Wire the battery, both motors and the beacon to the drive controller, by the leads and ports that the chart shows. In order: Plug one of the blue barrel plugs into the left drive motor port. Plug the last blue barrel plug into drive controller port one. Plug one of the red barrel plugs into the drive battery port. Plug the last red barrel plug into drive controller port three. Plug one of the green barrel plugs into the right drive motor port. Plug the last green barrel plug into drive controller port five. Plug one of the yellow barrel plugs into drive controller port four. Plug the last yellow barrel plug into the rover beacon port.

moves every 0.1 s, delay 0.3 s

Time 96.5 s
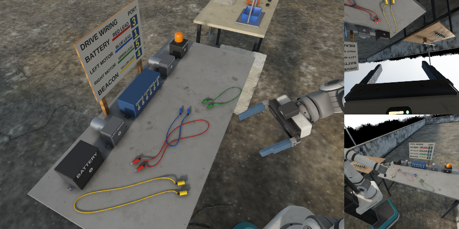C550 R550620332411538476526499403110e597551265

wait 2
R500499500
Re500506496
Re499510494
Re499513493
Re499513493
Re499516492
R500499500e499518491
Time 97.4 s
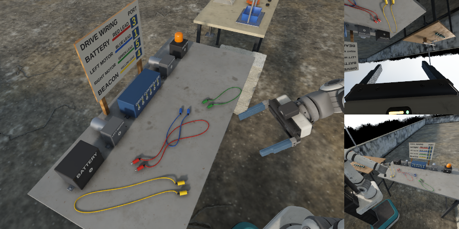C550 R550620332411538476526499403110e597553264

Re499521491
Re499522491
Re499523491
Re499523492
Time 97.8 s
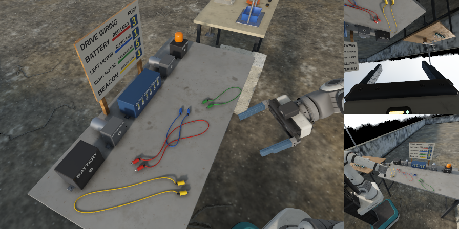C550 R550620332411538476526499403110e596559261

Re499523492
Re499523493
R500500499e499523494
Re499523494
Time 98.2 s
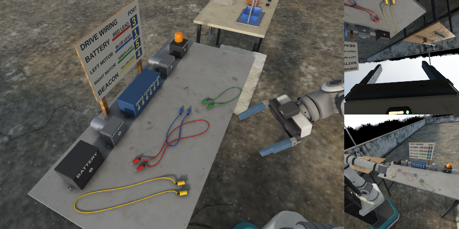C550 R550620332411538476526499403110e596568258

Re500523495
R500500500e500523496
Re500523497
Re500523498
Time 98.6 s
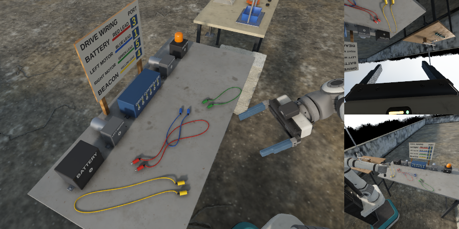C550 R550620332411538476525499403110e596577255

R500500500e500523498
Re500520499
Re500516499
Re500511500
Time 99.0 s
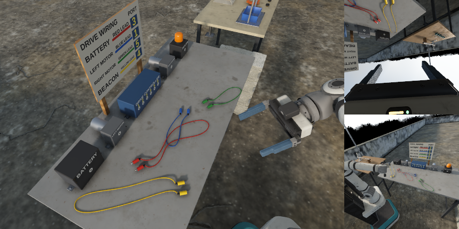C550 R550620332411538476526499403110e596587253

R500501500e500509500
Re500506500
hold
hold
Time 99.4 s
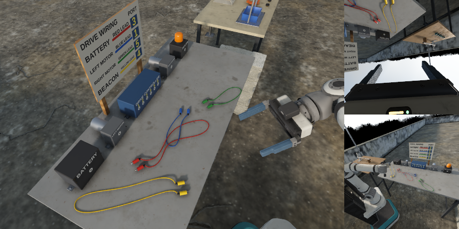C550 R550620332411538476525499403110e596594253

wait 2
B500500496
B500500486
B500500472
B500500457
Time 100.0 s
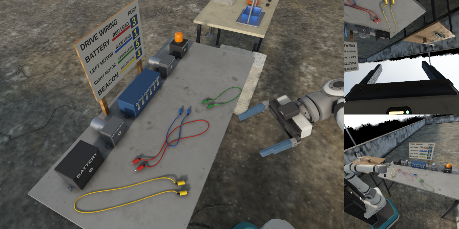C550 R550620332411538476525499403110e596595253

B500500443
B500500428
R501500500 B499500413
B499501402
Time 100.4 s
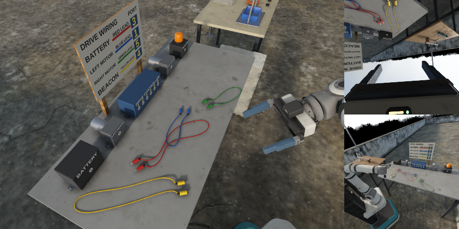C550 R554620335409538481520499402110e595595253

R501500500 B499501391
B500501384
R501500501 B500501379
B500503377
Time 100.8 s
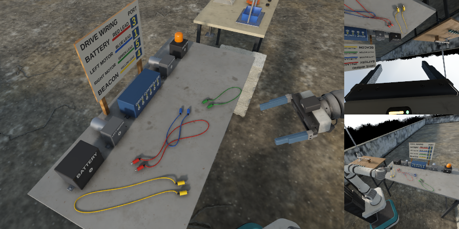C550 R567620342408538495504499400110e594595255

B500503378
B500503381
B500504388
R499500499 B500504398
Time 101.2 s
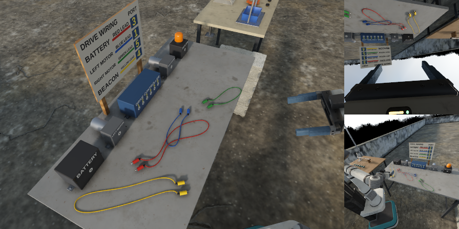C550 R586620349409538516482499402110e593595258

B502503409
B501505421
R497500499 B500506436
B502504454
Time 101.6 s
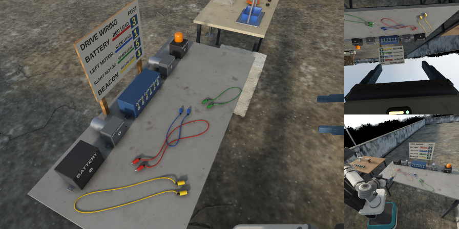C550 R606620351414538535461499408110e593595261

B502505471
B505505482
R499500500 B509505489
B516505491
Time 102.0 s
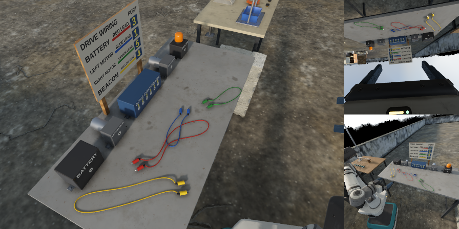C550 R616620351419538545451498413110e593595262

B523505491
B529505491
B535504489
B541503487
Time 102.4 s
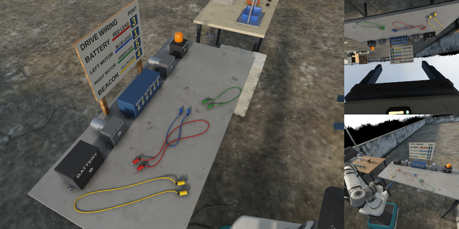C550 R617620354420538546450499413110e594595265

B546503486
B550502486
B553502485
B557501485
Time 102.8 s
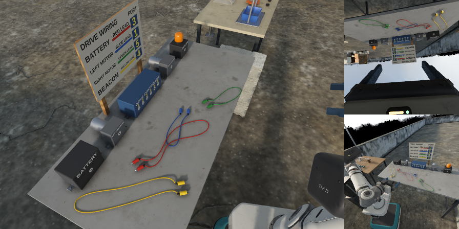C550 R618620368419538545450499413110e595595278

B560500485
B562500484
B564499484
B565498484
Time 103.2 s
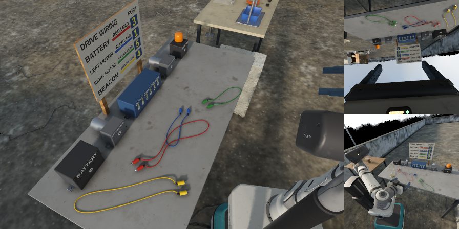C550 R621620389419538546450499413110e598595299

B565498484
B563498485
B562497487
B560497488
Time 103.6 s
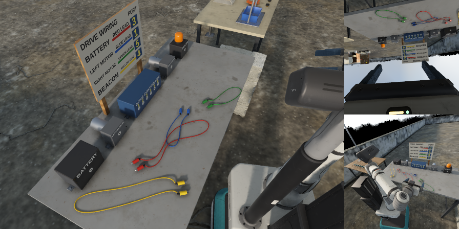C550 R625620415420538546450499413110e601595324

B558496491
B555496493
B551496495
B546496499
